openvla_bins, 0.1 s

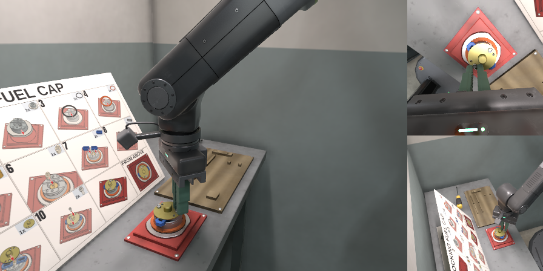R -43 129 482, -3 93 35, -43 -33 84, 8. Base. Camera 344, 2 -93 -35

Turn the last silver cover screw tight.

128 129 127 127 166 142 16 128 128 128
